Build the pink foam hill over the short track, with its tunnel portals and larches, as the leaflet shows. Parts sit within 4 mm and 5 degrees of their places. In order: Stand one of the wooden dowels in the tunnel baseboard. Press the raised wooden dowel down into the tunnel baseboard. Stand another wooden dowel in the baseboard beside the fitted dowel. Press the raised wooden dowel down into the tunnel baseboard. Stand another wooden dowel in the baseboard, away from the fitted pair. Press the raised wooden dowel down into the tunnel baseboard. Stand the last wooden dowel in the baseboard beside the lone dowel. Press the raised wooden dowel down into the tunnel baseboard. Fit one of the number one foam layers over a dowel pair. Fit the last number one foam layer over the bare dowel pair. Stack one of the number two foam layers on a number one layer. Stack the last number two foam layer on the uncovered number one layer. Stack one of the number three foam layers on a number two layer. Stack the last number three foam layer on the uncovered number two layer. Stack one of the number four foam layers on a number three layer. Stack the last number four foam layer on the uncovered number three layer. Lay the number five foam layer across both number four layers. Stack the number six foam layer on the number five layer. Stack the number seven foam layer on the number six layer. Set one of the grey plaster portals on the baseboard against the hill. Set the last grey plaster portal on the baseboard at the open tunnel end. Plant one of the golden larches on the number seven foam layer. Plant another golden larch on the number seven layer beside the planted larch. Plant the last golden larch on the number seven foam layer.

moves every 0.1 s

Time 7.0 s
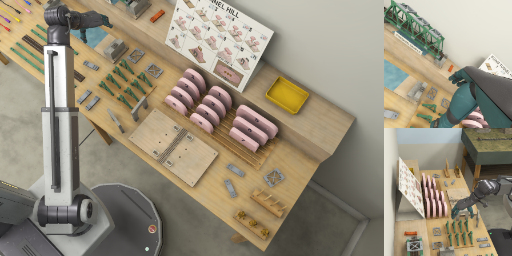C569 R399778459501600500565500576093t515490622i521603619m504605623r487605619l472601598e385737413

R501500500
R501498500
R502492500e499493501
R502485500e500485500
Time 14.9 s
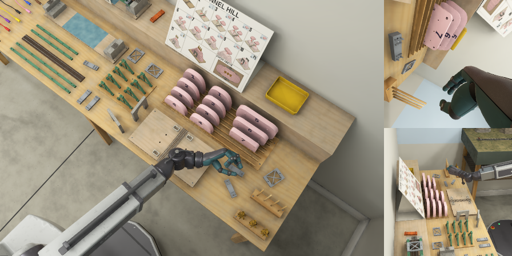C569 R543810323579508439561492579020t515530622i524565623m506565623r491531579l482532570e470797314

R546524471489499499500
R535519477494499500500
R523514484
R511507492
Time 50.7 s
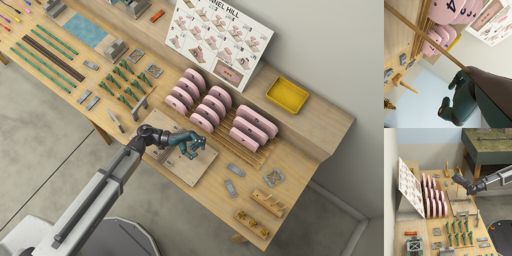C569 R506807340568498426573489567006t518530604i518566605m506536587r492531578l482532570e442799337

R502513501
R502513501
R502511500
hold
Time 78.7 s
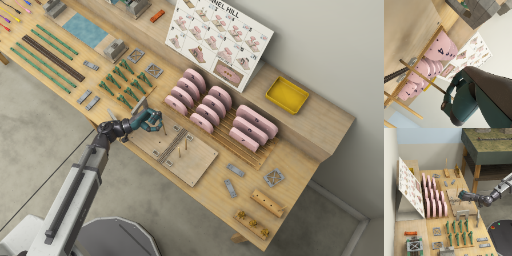C569 R469814374596500471529501596000t518538604i520552602m507532575r492529571l484530562e409801339

R503502500
R503502500
hold
R502501500500500501500
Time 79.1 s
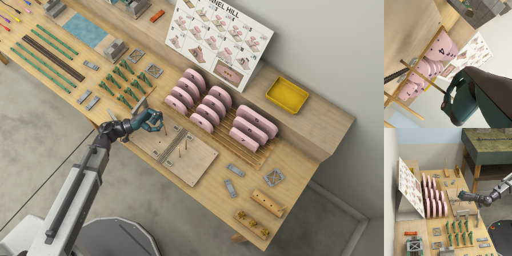C569 R469815374596500471529501596000t518538604i520552602m507532575r492529571l484530562e410802339

R502502499501500501500
R502501498502500502500
R503500498
R503500499501500501500
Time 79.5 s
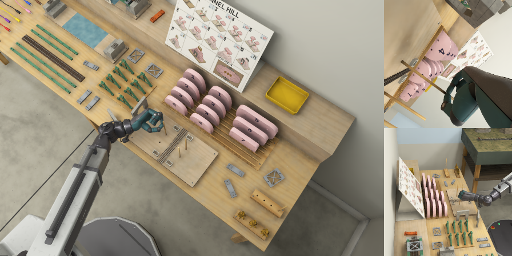C569 R470815373596502471529500596000t518538604i520552602m507532575r492529571l484530562e410801338

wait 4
Rt500503498i500498499r500500499l500500501
Rt501500500i500499500r499500500l500500499
Rt500499500i500501500r500500499l501500500
Rr500500499l501500500
Rt500498500i500503501m500501502r500500501l500500502
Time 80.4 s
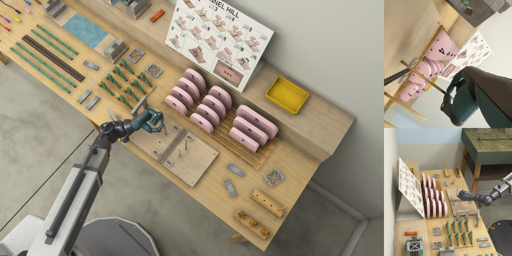C569 R470815373596502471529500596000t518538604i520553602m507532575r492529571l484530561e410801338

Rt500495500i499508502m500502506r500501503
Rt500492500i498510503m500503509l499502506
Rt500491501i498510502m499503508r500501503
Rt500495500m499502505r500501503l500501504
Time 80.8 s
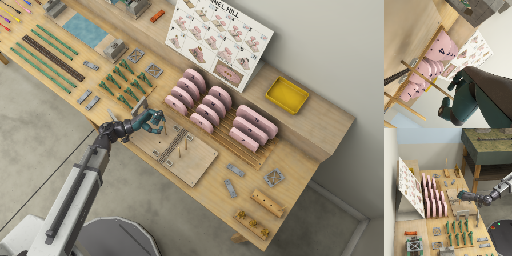C569 R470815373596502471529500596006t518529605i518563605m506535584r492530575l482531566e410801338

Rt500499500m500501503r500501503
R501495500t500502499m500501502l500501502
R501486500l500501502
R501478500r499500501l500501502
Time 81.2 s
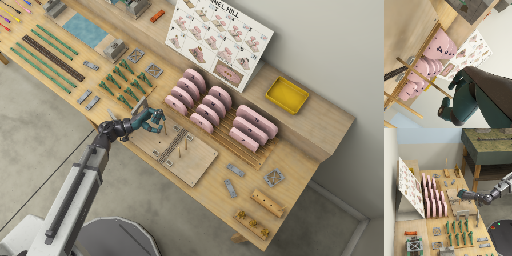C569 R470811373596503471529500596006t518530604i518565605m506536587r492531577l482532569e410799338

R501474500l500501502
R509476497501500499500l500501502
R522480493502500497500
R534487490503500495500
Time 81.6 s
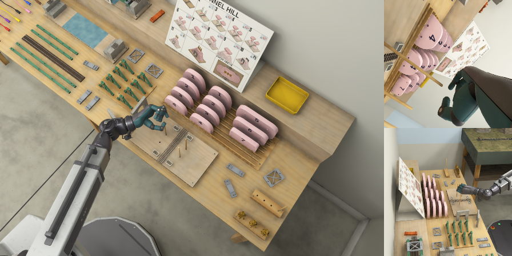C569 R476801372596501471529497596006t518530604i518565605m506536587r491531579l482532570e413791337

R540493488503500493500
R537497488503500493500
R529499491502500495500
R519500495501500497500
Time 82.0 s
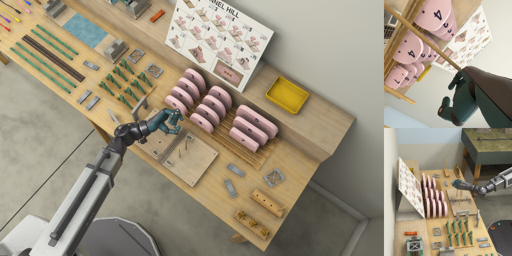C569 R489800368595494471529491595006t518530604i518565605m506536587r491531579l482532570e425794333

hold
R502500499
hold
hold
hold
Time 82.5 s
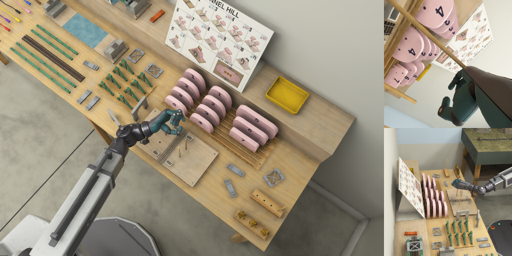C569 R490800367595493471528491595006t518530604i518565605m506536587r491531579l482532570e427794333

R501506500501500500500
R501511500
R501511500
R502509500
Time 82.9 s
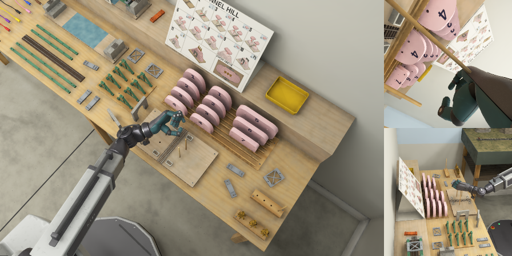C569 R490803367595493471528490595006t518530604i518565605m506536587r491531579l482532570e427797333

R501508500
R501508500
R501509500500500500500
R501510500
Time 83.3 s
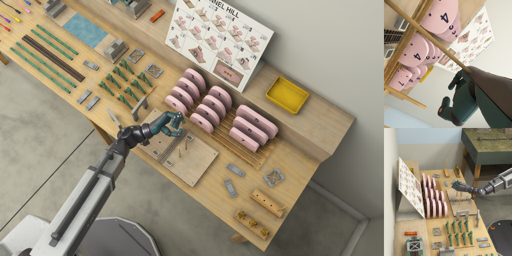C569 R490806367596495471529490595006t518530604i518565605m506536587r491531579l482532570e427799333

R501511500
R502511500
R502511500
R501510501
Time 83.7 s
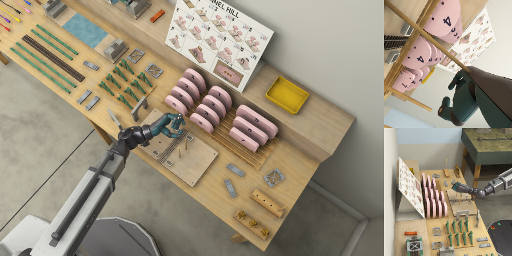C569 R490809367596497471529489595006t518530604i518565605m506536587r491531579l482532570e427801333

R501509501
hold
hold
hold
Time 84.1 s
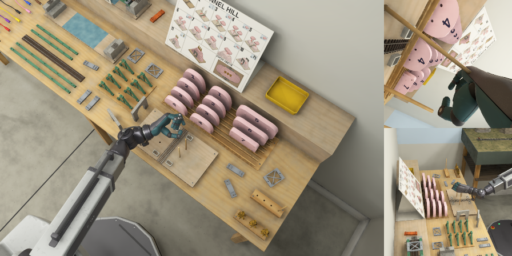C569 R490810367596500471529489595006t518530604i518565605m506536587r491531579l482532570e427800333

hold
R502492500
R504479497
R514474483497505495500
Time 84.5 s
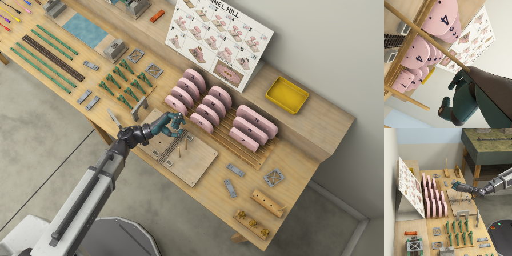C569 R490807367596499471529490595006t518530604i518565605m506536587r491531579l482532570e427798332

R525479465497509499500
R535489453497512501500
R540498447497513502500
R542503446498514502500
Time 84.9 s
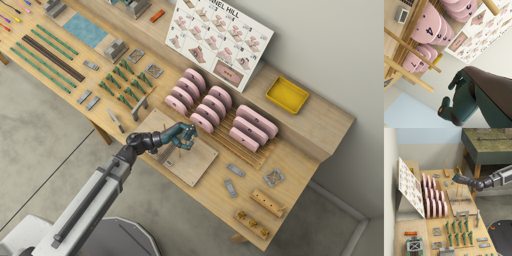C569 R502800351591497458541493591006t518530604i518565605m506536587r491531579l482532570e436792324

R542504446498514503500
R544506448498513503500
R548508450498512503500
R552511454499510503500
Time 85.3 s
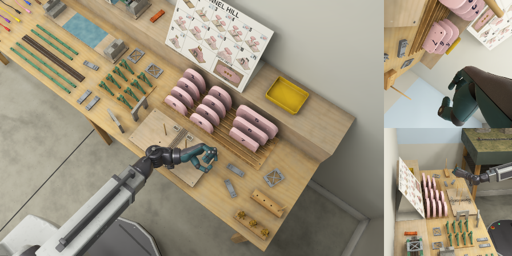C569 R522802325580498440560499580006t518530604i518565605m506536587r491531579l482532570e452792314

R555513459499508502500
R558516464500506501500
R561518468500503501500
R563519473500501501500
